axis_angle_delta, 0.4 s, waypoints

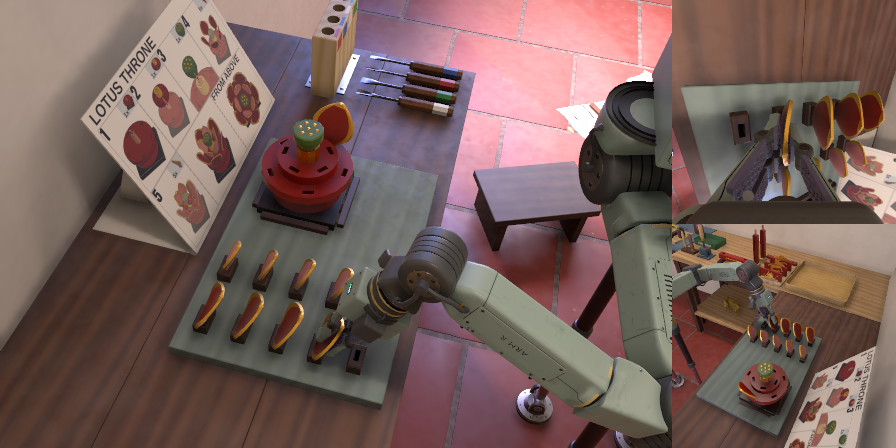R 589 303 80, 47 0 -88, 88 0 47, 8. Base. Camera 486 835 971, 13 -63 -76, -97 -26 5

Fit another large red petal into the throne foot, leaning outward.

position: -0.2 -0.8 6.7; rotation: 0.95 -0.31 -0.06 0.1; gripper: 0.0
base: 0.0 0.0 0.0
